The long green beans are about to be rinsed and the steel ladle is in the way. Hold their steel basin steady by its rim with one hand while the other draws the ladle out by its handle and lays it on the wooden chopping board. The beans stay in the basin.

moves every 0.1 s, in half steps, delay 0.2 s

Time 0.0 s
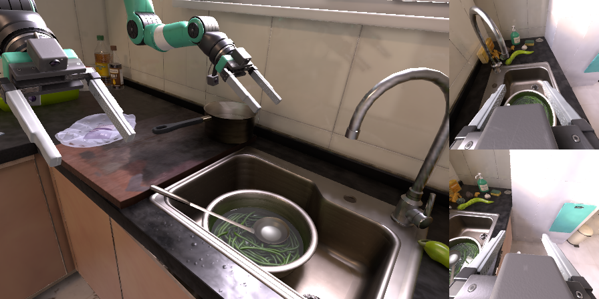C528 R461546324565554446436500423080e375524395 L525553401565554446436500423080e438524473

hold
B500499502
B501497506
B501495512
B502492518
B503489524
B504485531
B505483537
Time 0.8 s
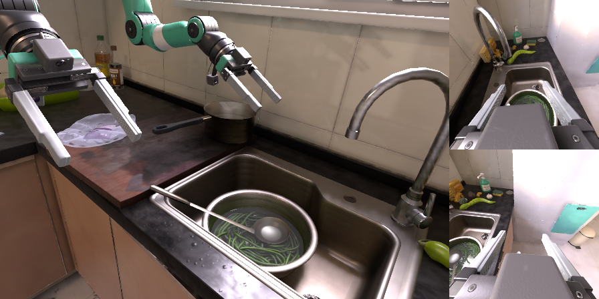C528 R463546325566554448438500421080e376524393 L525553403566554448438500421080e436524473

B506480543
B507478548
B507475553
B508473558
B509471564
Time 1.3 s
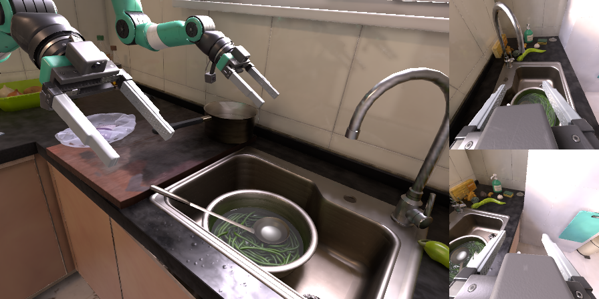C528 R476546327572554457449500414080e380524384 L527553413572554457449500414080e429524470

B510469569
B510467573
B511465576
B512463580
B512462583
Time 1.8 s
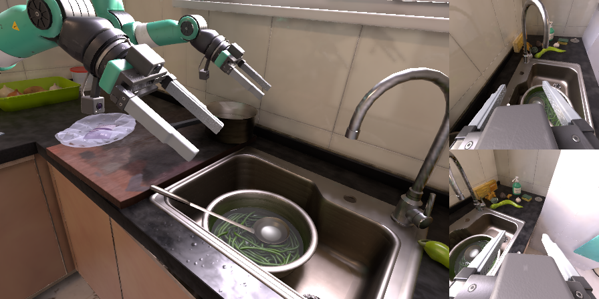C528 R496546335580554474469500405080e389524369 L526553431580554474469500405080e419524465

B513461586
B513460588
B514459590
B514458592
B514458594
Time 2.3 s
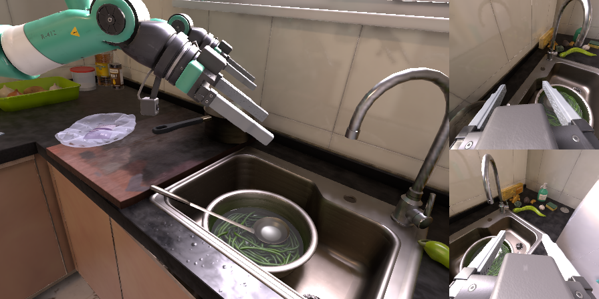C528 R518546352584554498498500400080e406524354 L520553452584554498498500400080e407524454

B514457594
B514457594
B515457594
B515458594
B514458593
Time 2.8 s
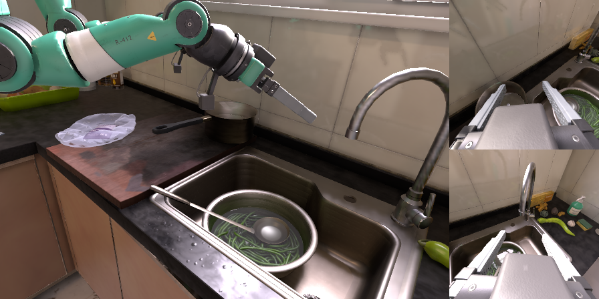C528 R536546377580554525529500404080e429524344 L506553472580554525530500404080e398524438

B513458591
B513459589
B513460587
B513462585
B512463582
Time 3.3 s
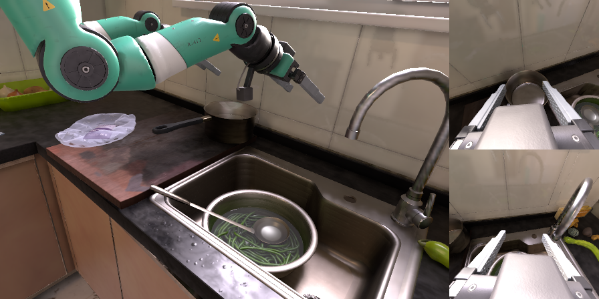C528 R545546405569554549558500419080e454524341 L486553487569554549558500419080e395524421

B512465578
B511466574
B510468570
B509470566
B508472561
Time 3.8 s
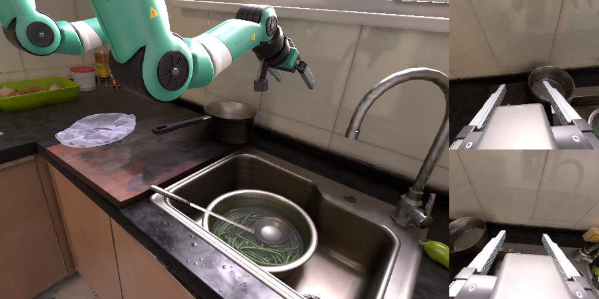C528 R545546433552554566578500438080e475524345 L466553495552554566578500438080e396524406

B508474556
B507476550
B506479545
B505482539
B504485533
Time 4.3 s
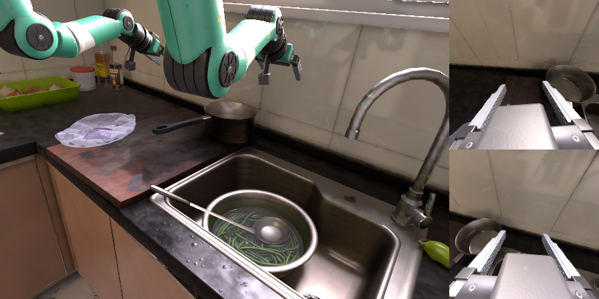C528 R540546452538554575589500455080e490524352 L451553496538554575589500455080e400524396

B503488527
B502490521
B502493515
B501496509
hold
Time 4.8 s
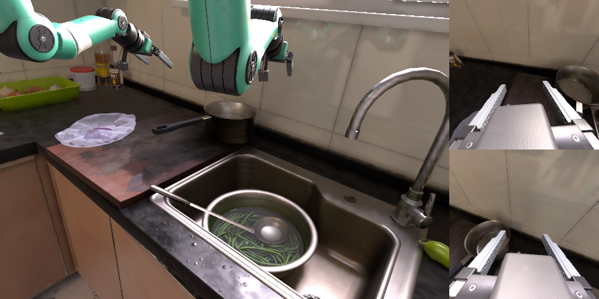C528 R536546461529554579594500465080e497524357 L442553496529554579594500466080e403524390

hold
hold
hold
R505516474500506502500 L509510475498508500497
R510534449497514506495 L518520448496518502493
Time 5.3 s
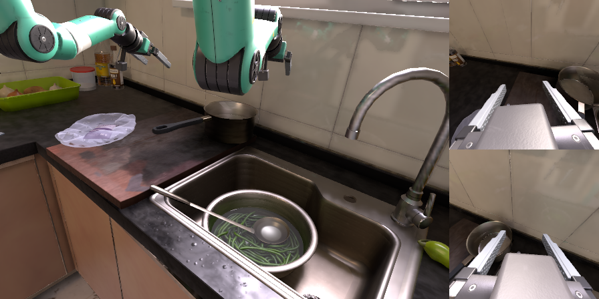C528 R535546463528554579594500467080e498524358 L441553496528554579594500467080e404524389

R514554417495522509500 L528532415494528503500
R517562403493524511492 L533538403491532505496
R520568396491526511500 L536542395491534505500
R520570394490526513497 L539546392491536505496
R520570394490524513500 L541548390491538505500
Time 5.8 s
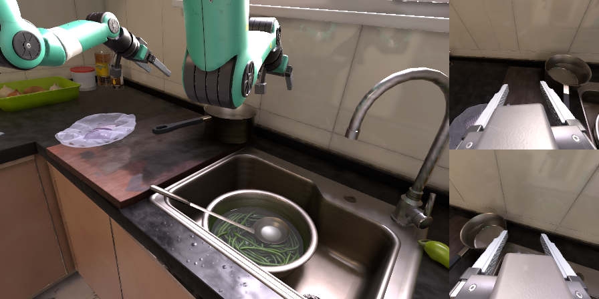C528 R537555449534558574590504456072e495526349 L445559482538558572588500453069e401526382

R520570394490522515497 L543550392491538507496
R520572394490520515500 L543552392489538507500
R518574395488520515496 L543552394489538509496
R520574396488516515500 L543554394491538509500
R520574398488514515497 L544556396491538509496
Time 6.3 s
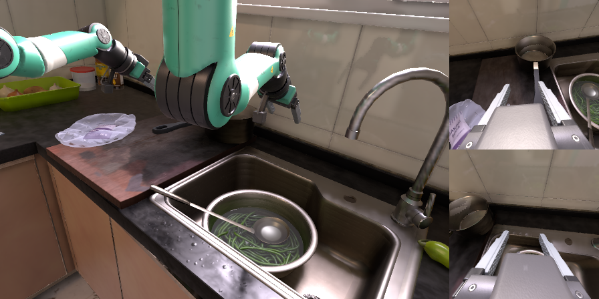C528 R542570426539567563580509441062e490528334 L454569458553564555572500430057e397528370

R522574398490512515500 L544558396491538509500
R520576400490510513497 L544558398491538511496
R522576400490508513500 L546558401492538513500
R521578402488508513497 L546562401492538515496
R523580402488508515500 L546562403492538515500
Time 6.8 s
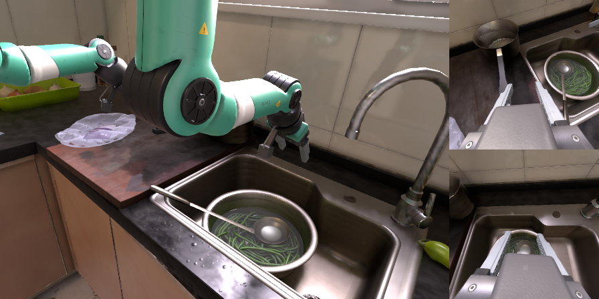C528 R546586403537576554573513433056e483527327 L464582436561572534549500413049e394528364

R523580404488506513497 L545564405494538515496
R525580406490504513500 L543564408494538515500
R523578408488502513500 L542564412496536518497
R522572418489502511500 L539558424496532516500
R518562430491500509500 L534548435496528514500
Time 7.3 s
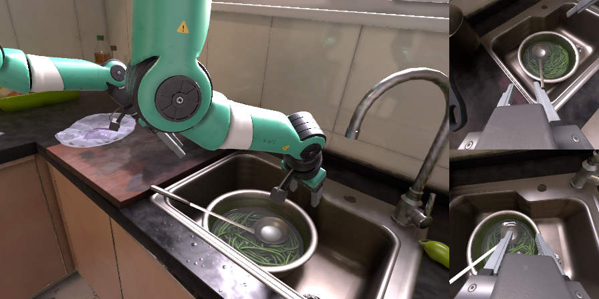C528 R552606380530583547568516429050e482527331 L474597413557581512520501402038e396528367

R511540455493500505500 L521530460497518510500
R507520479496500504497 L510514481
R500504496496500502497
R500500500498500500500
hold
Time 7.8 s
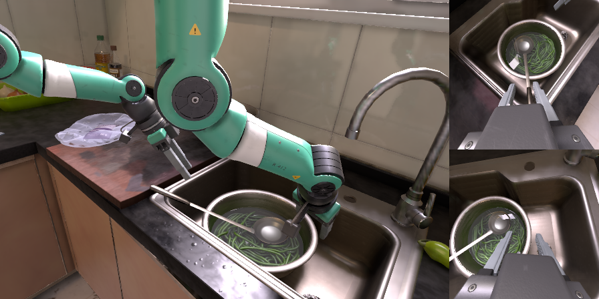C528 R554614371526587543567516428048e488528334 L479604404553585504508500400038e400528370

hold
hold
R500502500
R500512500e500510500 L500510500e500510500
R500528500e500526500 L500526500e500526500
R500544500e502542500 L500546500e500542500
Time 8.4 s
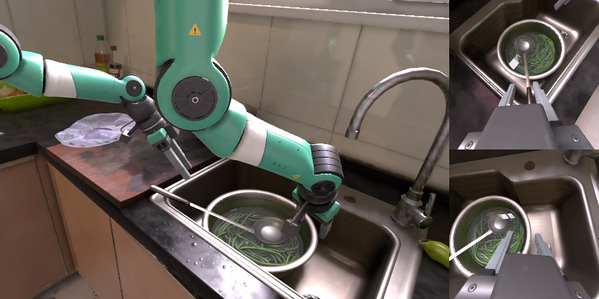C528 R554614371526587543568515428047e488528334 L479604404553585504508500400038e400528370

R500552500e502550500 L500552500e500550500
R500550500e500552500 L500550500e500552500
R500538500e498544500 L500538500e498544498
R500520500
hold
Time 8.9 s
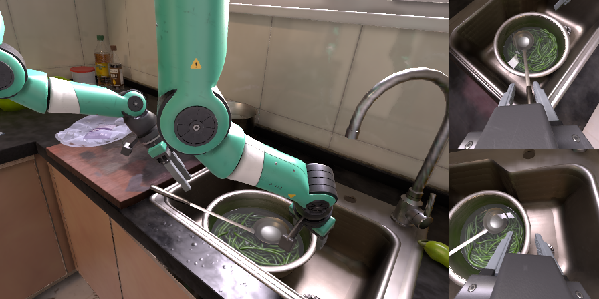C528 R554624371526586543568515428047e488536334 L479613404553585504508500400038e400536370

hold
hold
hold
R506524501498500502500 L508518485500500502500
R512548499 L515536474500498504500
R516568502496500504500 L522556470499498508500
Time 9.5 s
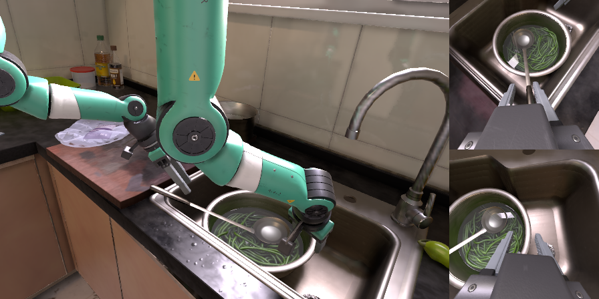C528 R554625371526586543568515428047e488539334 L479615404553585504508500400038e400539370

R514570504494500503500 L522564484499498510500
R507564509 L518564502499500510500
R503554512496500504500 L515556514499500510500
R497534508 L507536511
R498516504498500502500
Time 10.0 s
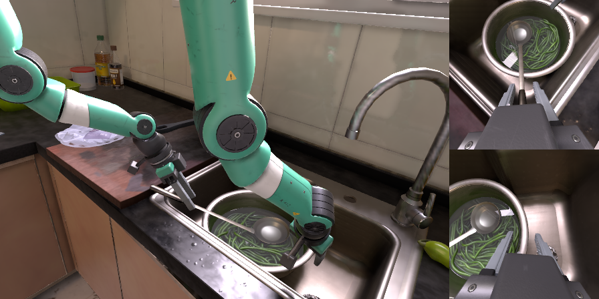C528 R557638372524588540567515427047e502538337 L483626400548588504509500400038e409538374

hold
R498502500498500500460 L498500500502500502462
R502500500500500500460
R500500500500500500460 L500500500500500500500
R500500500500500500460
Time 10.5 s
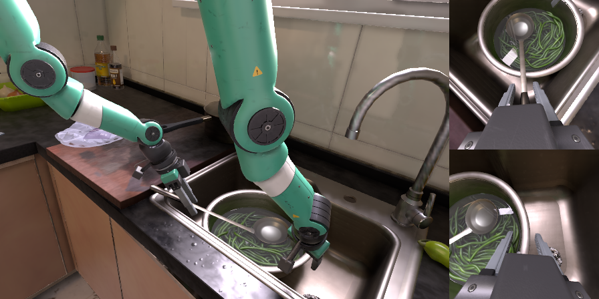C528 R556642373524589539567514427047e508536339 L484631402546589504509500400038e415536377

hold
hold
hold
hold
hold
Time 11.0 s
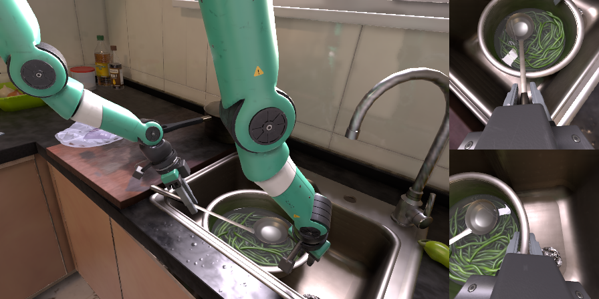C528 R556642373523589539567515427020e509536339 L484631402546589504509500400018e415536377

hold
hold
hold
L500496504510502503500
L499492506518506504500
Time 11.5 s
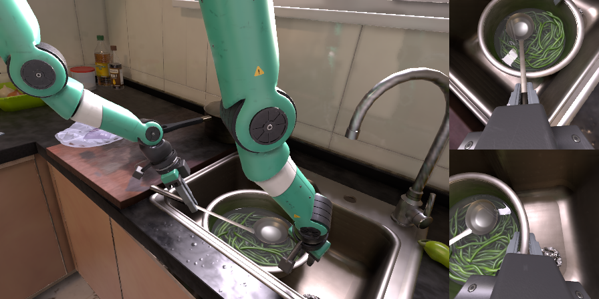C528 R556642373523589539567515427019e509536339 L484631402546589504509500400013e415536377

L501486508530510505500
L501484508534514506500
L501480510538516504500
L503478510540518505500
L501478512542518505500
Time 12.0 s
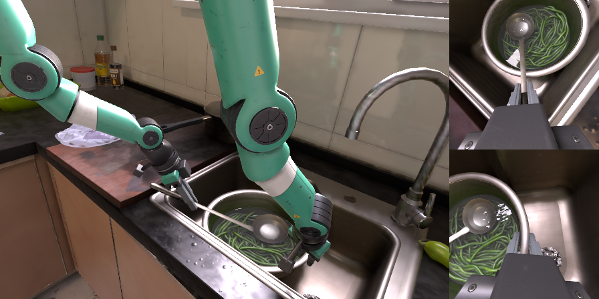C528 R556642373523589539567515427019e509536339 L484629403542589515504515401013e413537374

L503478512542518505500
L501478512540518503500
L501478512540520503500
L499476512540520503500
L494472513540520501500
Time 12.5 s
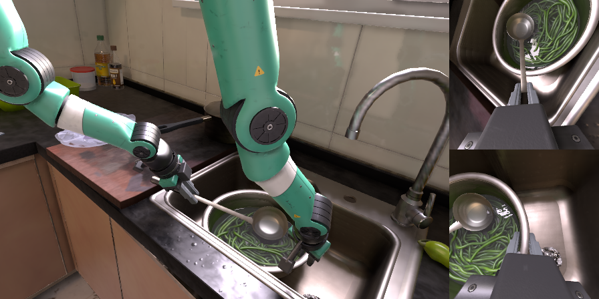C528 R556642373523589539567515427019e509536339 L484624405541583537491544411012e410538371

L484466512539516492500
L477462509536514486500
L471464505529510479500
L472470501518508480500
L480482502510504485500
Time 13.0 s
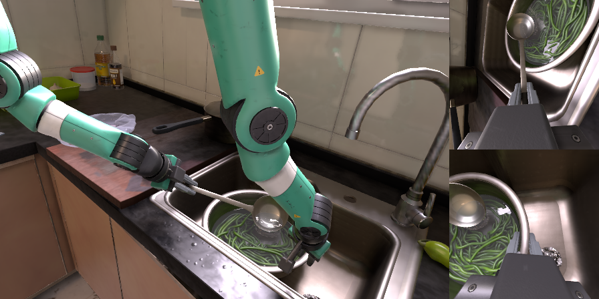C528 R556642373523589539567515427019e509536339 L482618408549569554482568429012e404539368

hold
hold
hold
hold
hold
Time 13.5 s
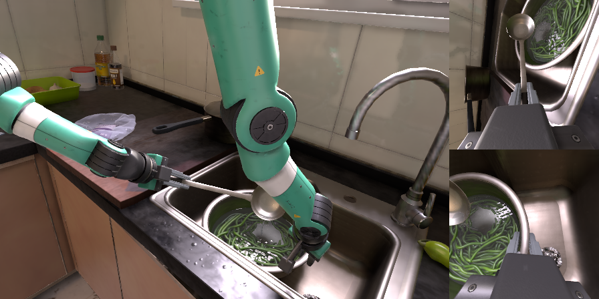C528 R556642373523589539567515427019e509536339 L478614408557559558486576436012e396539367

L498498500500500498500
hold
hold
L498484502495498493500
L496468502489494487500
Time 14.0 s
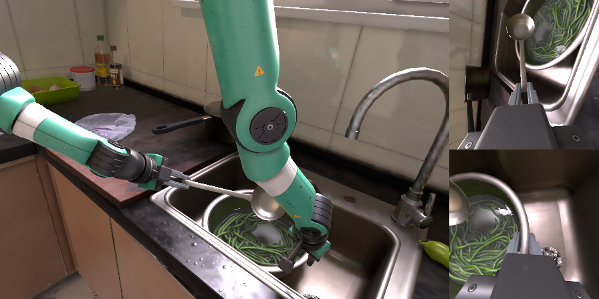C528 R556642373523589539567515427019e509536339 L478614408557559558486576436012e396539367

L490450503482492482500
L485442504478490477500
L483436506475490475500
L479432510473486473500
L476432515471486474500
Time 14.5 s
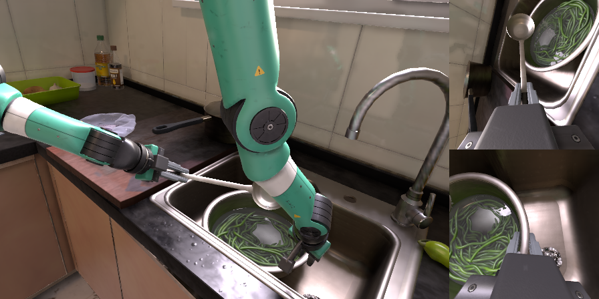C528 R556642373523589539567515427019e509536339 L477608408559560554495570429012e389539366

L472434519469484474500
L469438525467484474500
L467442528467482474500
L466448532467482474500
L466454534469480476500
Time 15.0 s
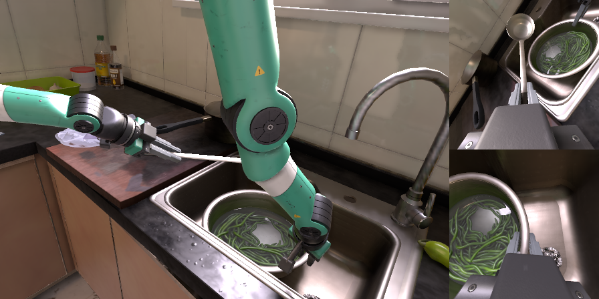C528 R556642373523589539567515427019e509536339 L471594410565560547515550415012e377536360

L462462536468478478500
L461464540470476478500
L455468543472472479500
L448472548474470479500
L435478557478466481500
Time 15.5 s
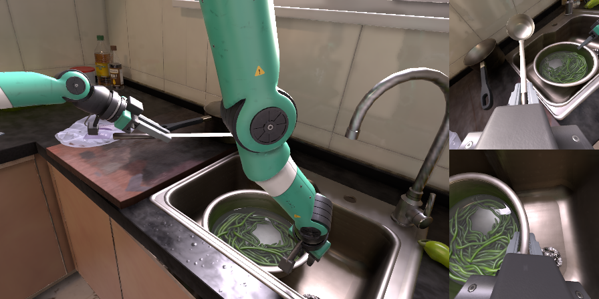C528 R556642373523589539567515427019e509536339 L463584418569560542535524409012e378535350

L426486566484462484500
L416496579489458489500
L409506588493458491500
L406516596495458493500
L408524596496460496500
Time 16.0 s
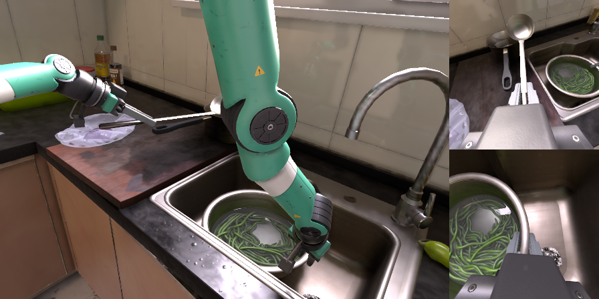C528 R556642373523589540567515427019e509536339 L449579430565558550559504419012e387535344

L421546591498466498500
L434568581500476500500
L452588563500484502500
L467594544500490502500
L481592526
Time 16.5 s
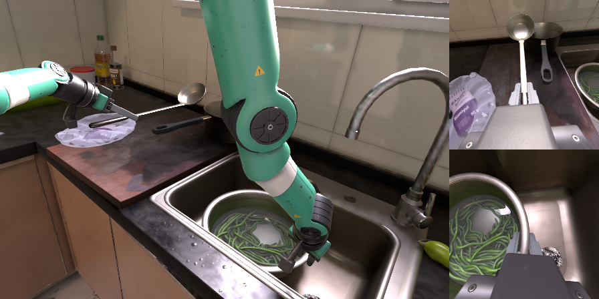C528 R556642373523589540567515427019e509536339 L431587450552557564578499438012e395537351

L490586515
L495574507500498502500
L496562504
L498546502
L498534500
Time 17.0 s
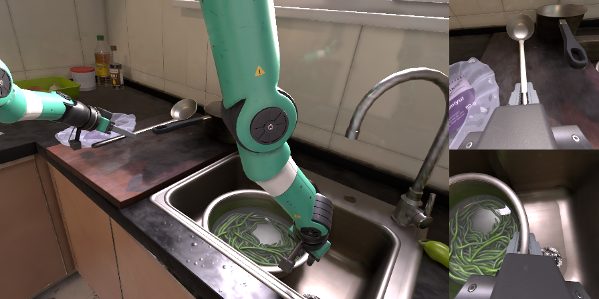C528 R556642373523589540567515427019e509536339 L426606457548557566581499442012e396539363

L500518500
L500508500500500500500
hold
hold
hold
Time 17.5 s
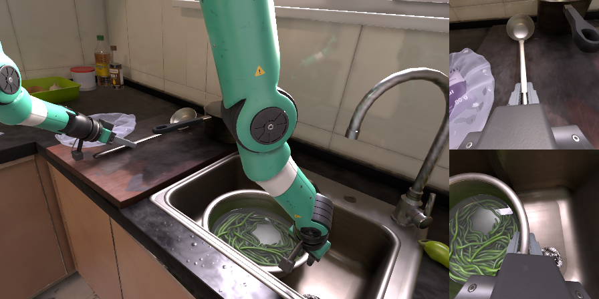C528 R556642373523589540567516427019e509536339 L426613457547558566582500442012e396539368

hold
hold
L500496502
hold
hold
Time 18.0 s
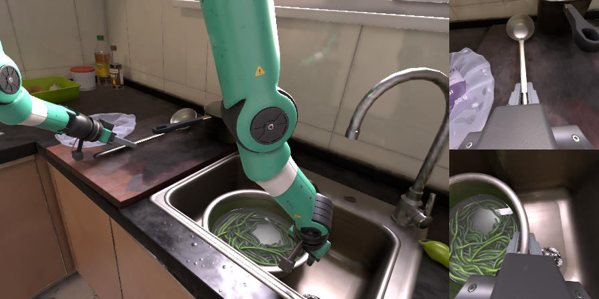C528 R556642373523589540567516427019e509536339 L426613457547558566582500442012e396539368

hold
hold
R498502500498500498529 L500498502500500500526
hold
hold
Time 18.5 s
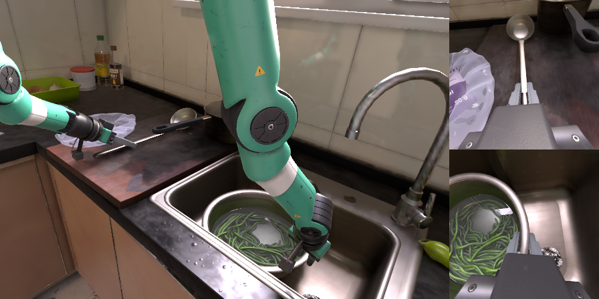C528 R556642373523589540567516427019e509536339 L426613457547558566582500442012e396539368

R500500500498498498500
hold
hold
R500494498 L500494498
R501474492 L498476496502500500500
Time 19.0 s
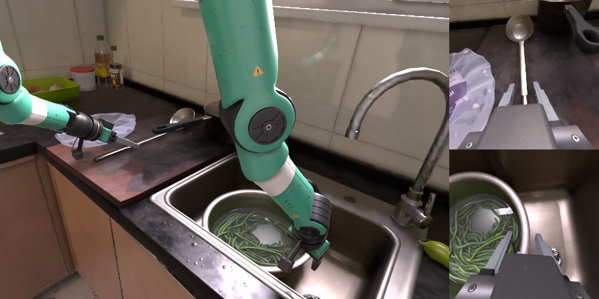C528 R556642373523589539567514427048e509536339 L426613457547558566582499442038e396539368

R500448484502500498500 L495456491502500498500
R498420482506504497500 L489434487
R498400484511508493500 L486418482
R497398492517514490500 L484410478
R496406498522520486500 L483408476500500502500
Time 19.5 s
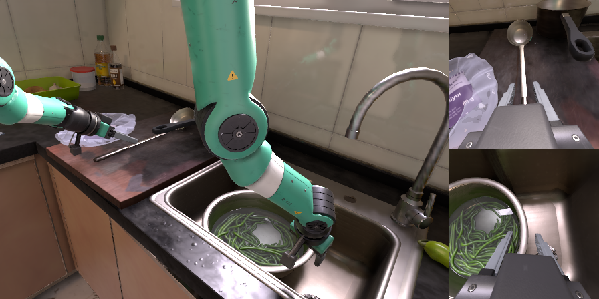C528 R556635371524588540567514427048e498539336 L425607456548558567582500442038e396539363

R498424504522522484500 L483418476498500502500
R499442508520522486500 L484430478496500504500
R499464506513514489500 L490456485
R500484504509508495500 L495478491
hold
